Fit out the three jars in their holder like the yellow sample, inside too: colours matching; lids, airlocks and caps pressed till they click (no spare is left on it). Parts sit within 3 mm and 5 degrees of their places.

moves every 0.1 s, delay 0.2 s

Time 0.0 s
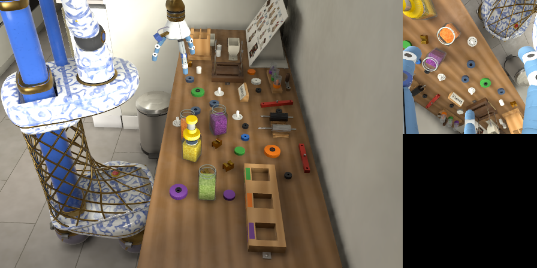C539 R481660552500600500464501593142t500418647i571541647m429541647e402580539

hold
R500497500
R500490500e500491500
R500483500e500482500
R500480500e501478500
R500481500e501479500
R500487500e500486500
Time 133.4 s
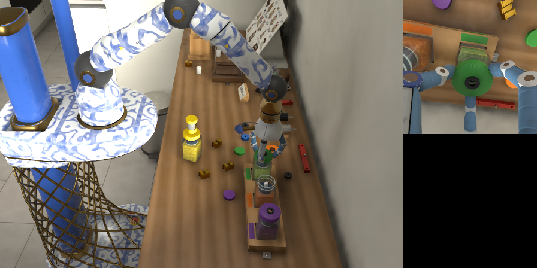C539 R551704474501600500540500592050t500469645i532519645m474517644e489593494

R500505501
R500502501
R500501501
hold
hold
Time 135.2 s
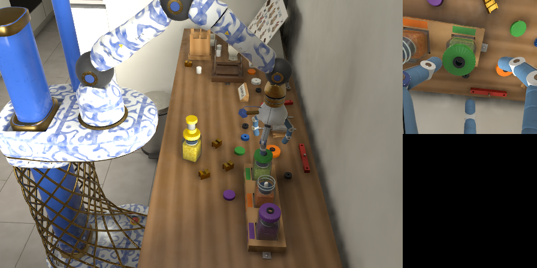C539 R555693482500600500544500590091t500447647i546527647m455527647e486588497

R517518539500505500500
R513530532500504500500
R511540526500504500500
R510543522501503500500
R509542520501503499500
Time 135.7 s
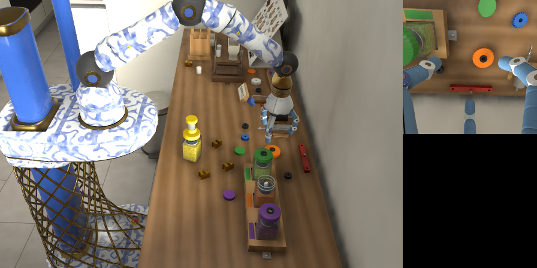C539 R564704503500600499553501585092t500446647i547527647m454527647e495600509

R506534514
R502524507
R501512502
R500504500500500500500
hold
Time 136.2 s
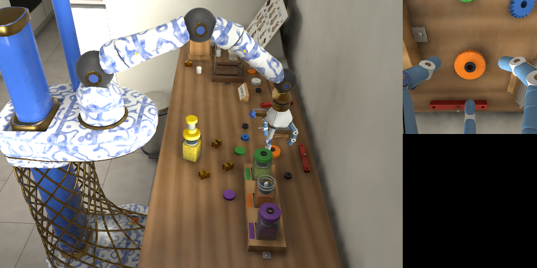C539 R567720510500600500555500583092t500446647i547527647m454527647e500611512

hold
R500505500t500503500i498499500m502499500
R500511500t500505500i496498500m504497500
R500514500e503509504
R499514499t500505500i496498500m504497500
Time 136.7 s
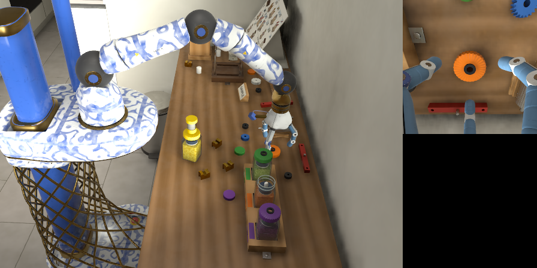C539 R567722510500600500555500583089t500448647i546527647m455526647e500612512

R499514499t500505500i496497500m504498500
R500513500t500505500i496497500m504498500
R500508500t500505500i496497500m505498500
Rt500505500i496498500m504498500
Rt500505500i495498500m504498500
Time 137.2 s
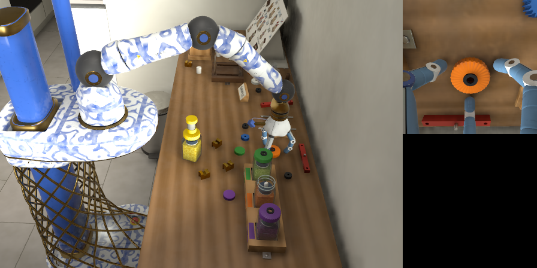C539 R567729510500600500555500583075t500455647i540523647m460523647e502617513

Rt500505500i495498500m504497500
Rt500505500i495497500m505497500
Rt500505500i495497500m505497500
Rt500505500i495497500m505497500
Rt500505500i495497500m505497500
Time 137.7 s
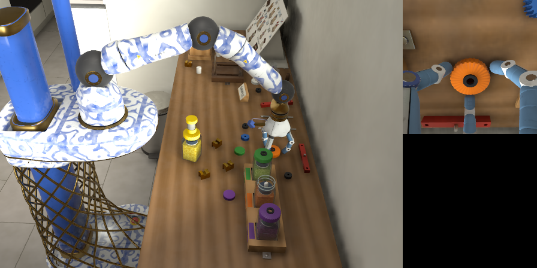C539 R567729510500600500555500583061t500463647i535520647m467519647e502617513

Rt500501500i499499500m505497500
Rt500505498i493496498m506497498
Rt500510497i486492496m512493496
Rt500515495i481489493m517490493
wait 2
R500489500t500513496
R500477499
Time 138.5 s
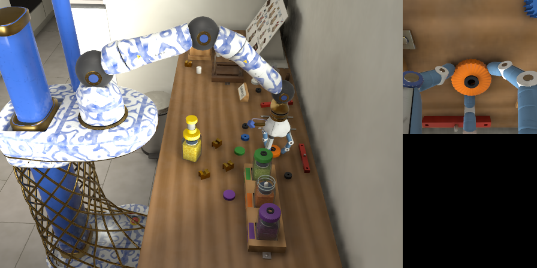C539 R567730509500600500555500583053t500468646i532518646m471517646e502617513

R498464493
R496456485
R494453478
R492454474
R492456471
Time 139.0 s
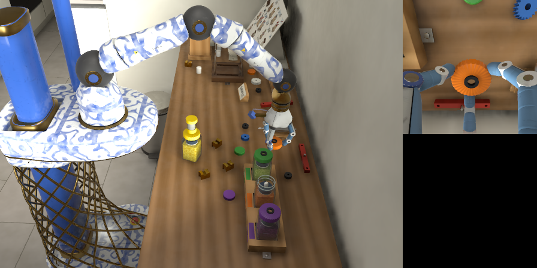C539 R566715506500600500555500583053t500467646i532518646m471516646e498607511

R491460468
R490472460
R488486453
R487494449
R487496448
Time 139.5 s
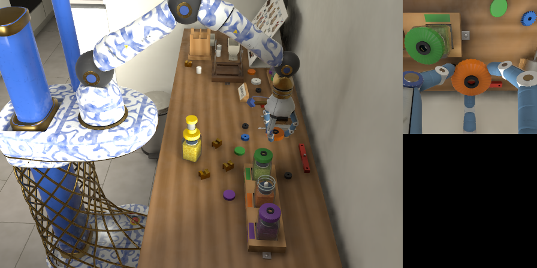C539 R561693487501600500555500583053t500467646i532518646m471516646e489592500

R486496448e495498479
R486497448
R487497449
R488498452
R491503465
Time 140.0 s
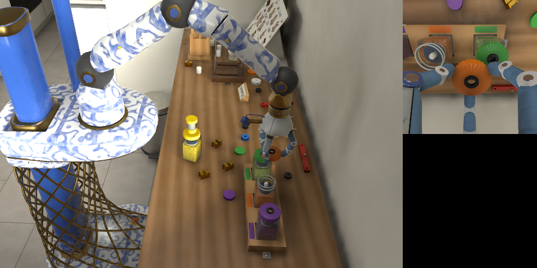C539 R553691459500600500555500583053t500467646i532518646m471516646e486591487

R494508480
R498507491
hold
hold
hold
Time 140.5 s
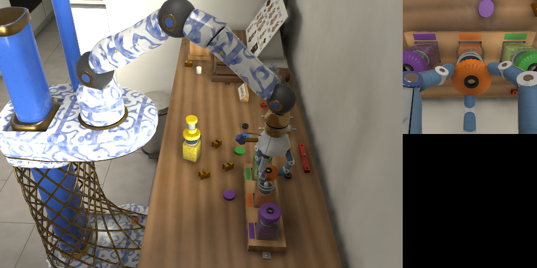C539 R549693445500600500555500583053t500467646i532518646m471516646e486593481

R500505500
R500510500
R500513500
R500513500
R500514500
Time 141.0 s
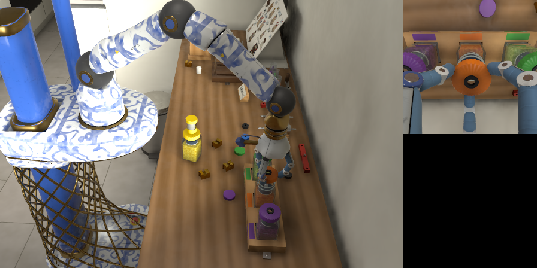C539 R549696445500600500555500583053t500467646i532518646m471516646e487594481

R500513500
R500507500m517492494
R500502500
hold
R500500500
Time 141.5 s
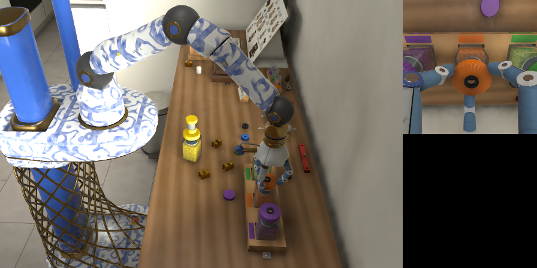C539 R549702445500600500555500583053t500467646i532518646m471517646e488597480

Rt500518494i477487491m522488490
R500500500t500531485i461478478m538479477
R500501500t500543474i450472460m549472459
Rt500542474i449471459m549472459
R500502500m548472458
R500506500
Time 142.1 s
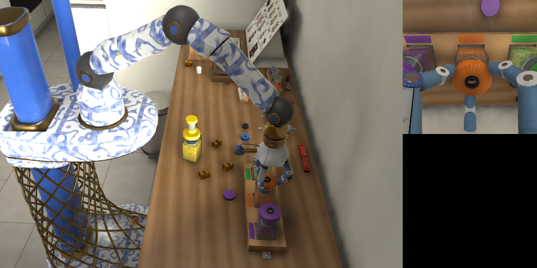C539 R549702445500600500555500583051t500469646i532518646m472517646e489597480

R500510501
R500515501
R500518501
R500518501m547471460
R500516501
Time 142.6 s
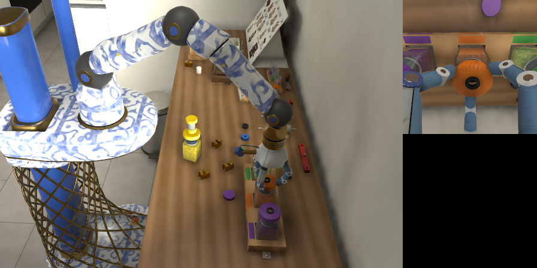C539 R549704445501600500555500583050t500470645i532518645m472517645e489598479

R500513501
R500509501
R500505501
R500501501
R500501501
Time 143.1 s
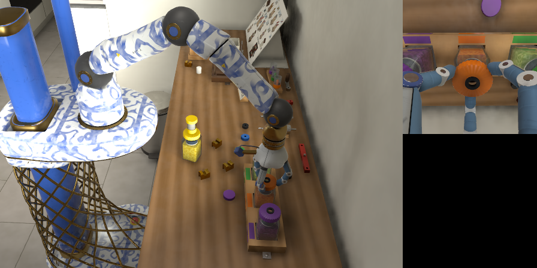C539 R549703445500600500555500583050t500470645i532517645m472517645e489598479

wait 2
Rt500523490i469483486m529483485
R500502501t500501500i499500500m501500500
Rt500499500i500500501m500500501
R500502500t500499500i501500500m499500500
R500501500t500499500i501500500m499500500
R500499500t500499500i501501500m499501500
